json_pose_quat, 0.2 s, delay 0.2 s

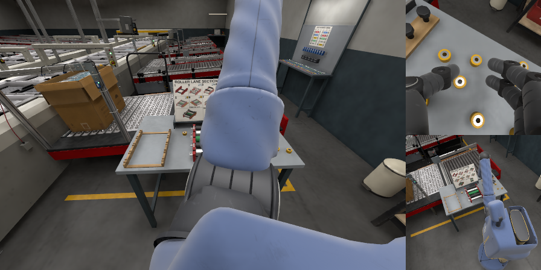R -93 -989 109, -57 -34 -75, -66 73 17, 42, tips 0 -33 176, 15 32 178, -15 32 178. Base. Head -74 37. Camera 75 -93 654, 22 -77 -60, -96 -28 0
{"arm": {"position": [-0.093, -0.989, 0.109], "rotation": [0.353, 0.364, -0.860, 0.049], "gripper": 0.042, "thumb": [0.000, -0.033, 0.176], "index": [0.015, 0.032, 0.178], "middle": [-0.015, 0.032, 0.178]}, "base": [0.000, 0.000, 0.000], "head": [-1.288, 0.640]}

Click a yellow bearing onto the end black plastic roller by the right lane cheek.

{"arm": {"position": [-0.147, -1.015, 0.061], "rotation": [0.416, 0.390, -0.820, 0.049], "thumb": [0.000, -0.033, 0.177], "middle": [-0.015, 0.031, 0.178]}, "head": [-1.287, 0.640]}
